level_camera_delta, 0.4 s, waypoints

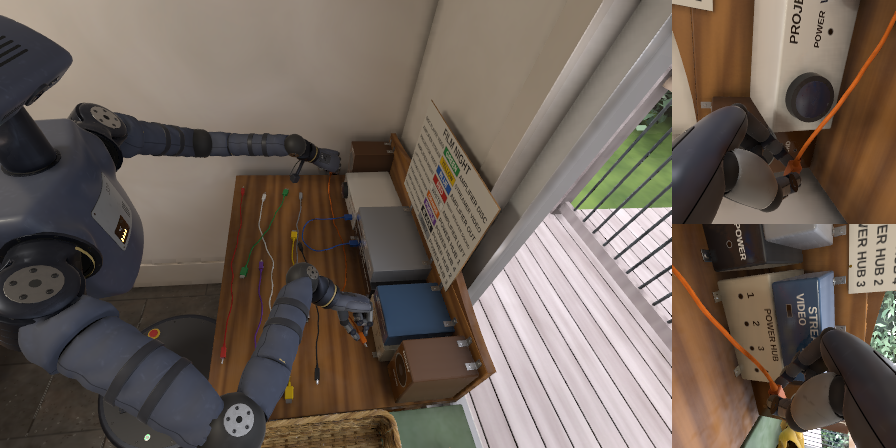R 129 769 343, 32 77 -55, 88 -2 48, 2, tips 16 34 124, 16 57 126, 7 45 63, -10 42 56, -22 42 51. L 54 779 981, 18 77 61, -97 2 25, 2, tips 16 -33 124, 16 -54 125, 7 -45 63, -10 -43 56, -22 -42 51. Base. Camera 870, 7 74 67, 100 -9 0

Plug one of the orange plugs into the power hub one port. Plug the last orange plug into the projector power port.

R485468525499465500499t502514496i502486495m500500500r500502499l501499500 L512480460500534500498t504475490i505523489m500500501r500500500l500501501 B500500500
